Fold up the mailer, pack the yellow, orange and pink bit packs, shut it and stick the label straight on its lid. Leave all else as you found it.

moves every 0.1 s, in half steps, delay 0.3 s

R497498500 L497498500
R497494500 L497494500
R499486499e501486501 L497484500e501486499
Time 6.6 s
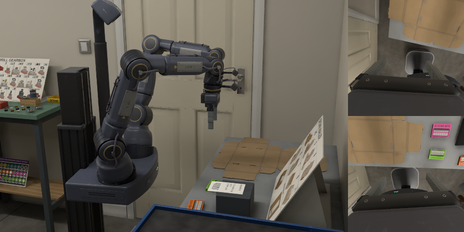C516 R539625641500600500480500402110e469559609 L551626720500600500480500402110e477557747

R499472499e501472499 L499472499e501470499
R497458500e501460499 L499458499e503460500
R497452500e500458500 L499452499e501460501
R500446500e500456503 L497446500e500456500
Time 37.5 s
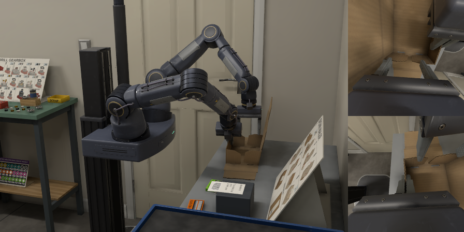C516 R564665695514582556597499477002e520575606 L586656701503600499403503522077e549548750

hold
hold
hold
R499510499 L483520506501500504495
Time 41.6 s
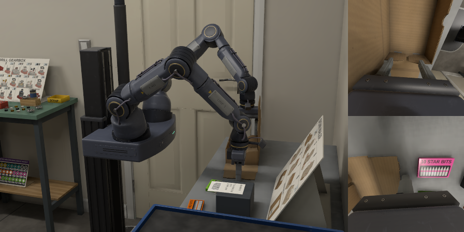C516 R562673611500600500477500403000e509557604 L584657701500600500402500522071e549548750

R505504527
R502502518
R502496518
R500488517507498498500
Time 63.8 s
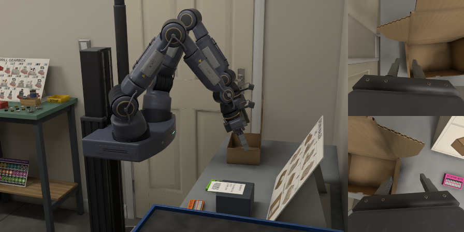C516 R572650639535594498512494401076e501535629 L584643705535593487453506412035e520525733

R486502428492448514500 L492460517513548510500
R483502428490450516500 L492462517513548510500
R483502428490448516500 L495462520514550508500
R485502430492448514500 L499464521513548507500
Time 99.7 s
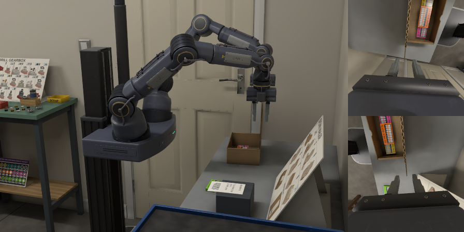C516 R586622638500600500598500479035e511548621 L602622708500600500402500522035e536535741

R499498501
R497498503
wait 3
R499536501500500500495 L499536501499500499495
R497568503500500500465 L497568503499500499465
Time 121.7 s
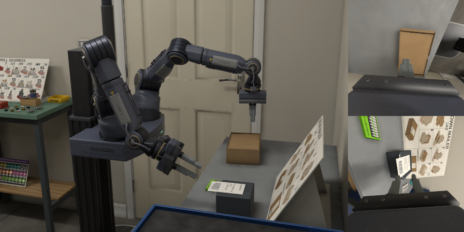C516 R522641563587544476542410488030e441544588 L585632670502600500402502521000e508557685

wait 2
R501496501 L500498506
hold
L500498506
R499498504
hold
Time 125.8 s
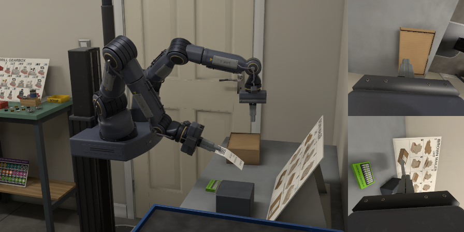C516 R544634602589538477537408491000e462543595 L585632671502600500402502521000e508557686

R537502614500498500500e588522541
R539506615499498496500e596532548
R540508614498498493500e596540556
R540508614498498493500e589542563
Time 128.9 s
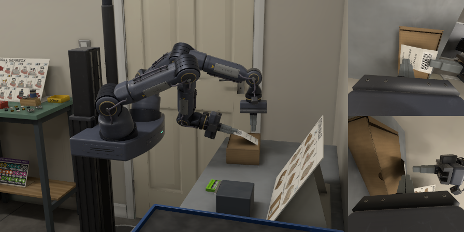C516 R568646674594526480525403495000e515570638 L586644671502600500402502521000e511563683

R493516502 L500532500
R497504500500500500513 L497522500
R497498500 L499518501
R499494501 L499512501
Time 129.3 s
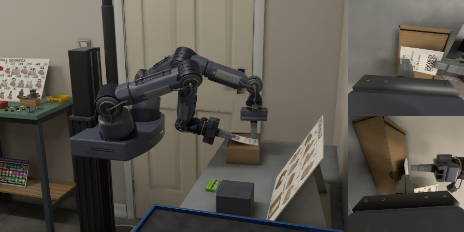C516 R567652674594526480525403494000e517575639 L587653671502600500402502522000e512567682

R499494501 L499494501
L492480503
L463478509
L437492514
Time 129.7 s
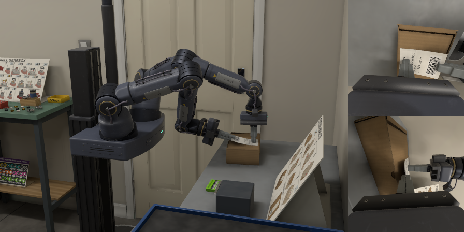C516 R567651674594526480525403495012e517574639 L586655670502600500402502522000e513568682

L451506511
L482516505
L499520501
R497500500 L500518500
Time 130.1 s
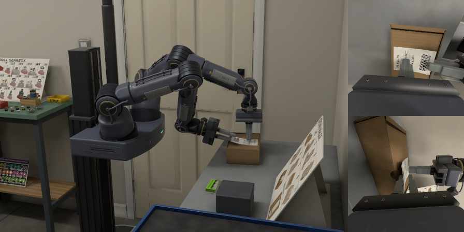C516 R567651674594526480525403495013e517574639 L578653672502600500402502522000e505562680

R483498503 L497512500
R472496506
R469496509
R468494502
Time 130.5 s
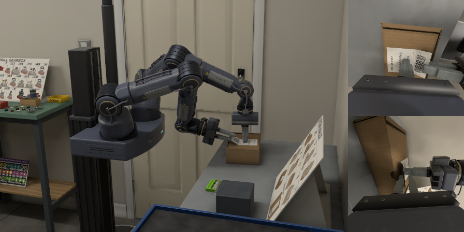C516 R567651674594526480525403494013e517574639 L578656672502600500402502521000e505563680

R470488468500500506500e487480468
R470480430502500513500e468454430 L497506500
R470476413505500515500e452440415 L497492500
R470474413505500515500e440436418 L490478502
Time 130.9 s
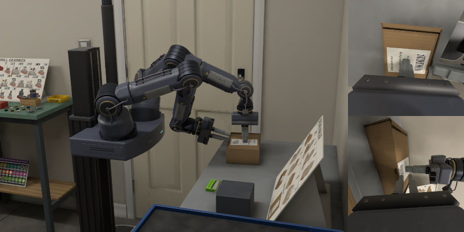C516 R559650675594527480526404495013e516572638 L578656672503600500402503521000e505564680

R470474413503500514500e432436421 L456478511
R469476417502500513500e427438429 L427490518
R479486452500500508500e453462460 L445506514
R494494483 L479516507
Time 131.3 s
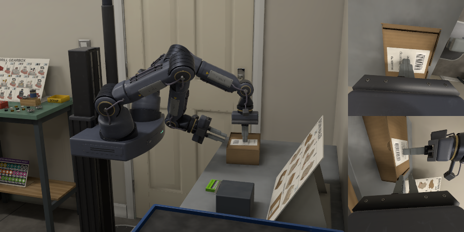C516 R554646656591537481537407492013e503558620 L576653673502600500402502521000e502560680

R503500500501502501500 L500522503
L501520501
R497498503
L497508500
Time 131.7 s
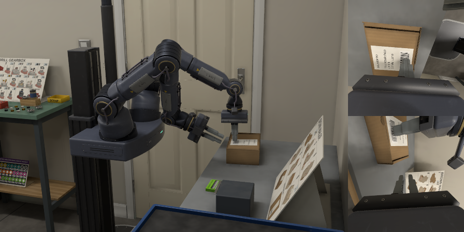C516 R550643647589542481541409492013e497554614 L567655675502600500402502522000e497559679

hold
hold
hold
hold
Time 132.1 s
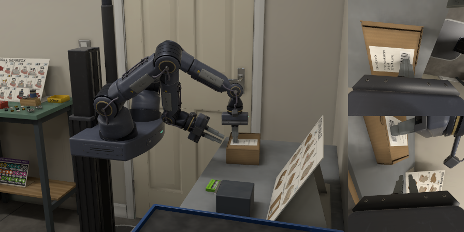C516 R550643647588542481541409491013e497554615 L567656675503600500402503521000e497559679

R501498501
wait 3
R498482468499500499540 L499470518499500501540
R499464432499500499540 L498436540500500500540
R496456415500500500540 L498422565500500500540
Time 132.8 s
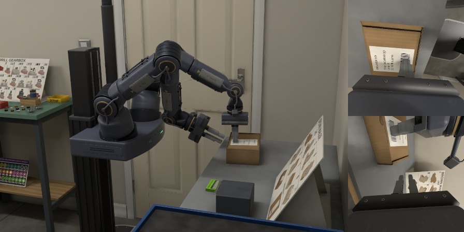C516 R551643647588542481541409491013e497554615 L567656675503600500402503521000e497559679

R494456417500500500540e406450459 L499434585500500500540
R499460421500500500540e412458468 L503448600500500500540
R500458419500500500540e413460478 L502454610500500500540
R497458422500500500540 L501458609500500500540
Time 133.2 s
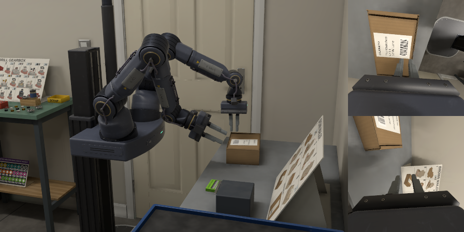C516 R550635631589542481541409491045e481543606 L567643687502600499402502522028e496549685

R497462428500500500536 L500462600501500501540
R499476452 L500474566501500501539
R498490482 L499488527
R499496499
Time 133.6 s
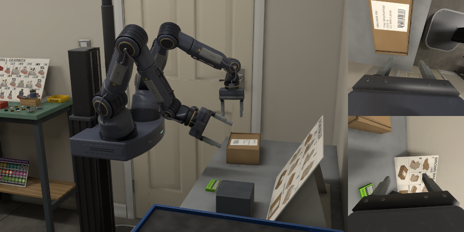C516 R551627614589542481541409491103e463536603 L567634710502600499402502522085e498539695

hold
L499500501
hold
hold
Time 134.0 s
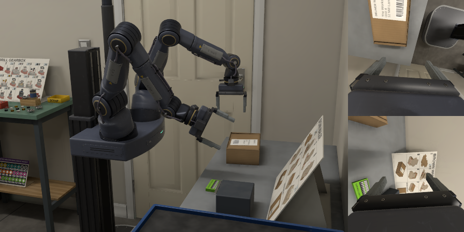C516 R551626611589542481541409491110e461535603 L567632713502600500402502522110e498538697

hold
hold
L497500500
hold
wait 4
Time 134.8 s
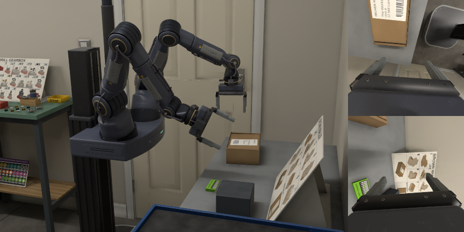C516 R551626611589542481541409491110e461535603 L567632713502600500402502522110e498539697

hold
hold
hold
hold
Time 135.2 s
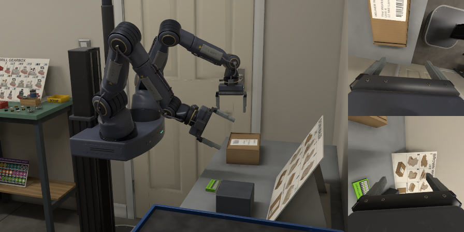C516 R551626611589542481541409491110e461535603 L567632713502600500402502522110e498539697

hold
hold
hold
hold
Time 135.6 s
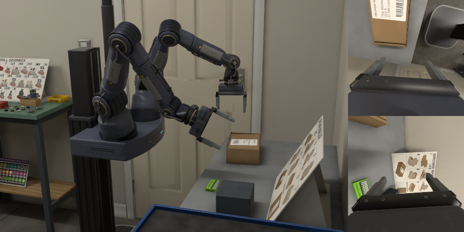C516 R551626611589542481541409491110e461535603 L567632713502600500402502522110e498539697

done
